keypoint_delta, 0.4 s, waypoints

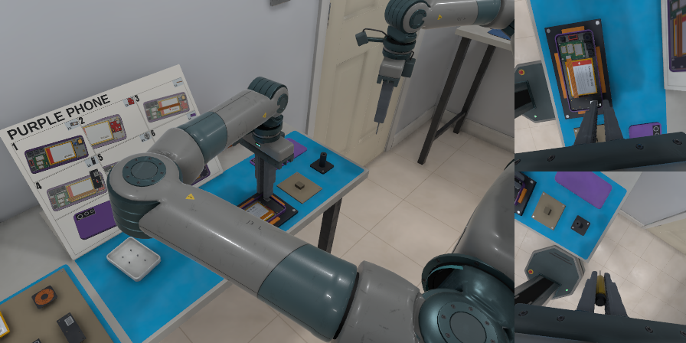R 321 546 848, 0 100 0, 41 0 91, 14. L 22 660 688, 0 100 0, -69 0 73, 13. Base. Camera 1545, 0 66 75, 100 0 0

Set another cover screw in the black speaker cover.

R500500500505499512494500487 L372487405497500499501500503 B500500500
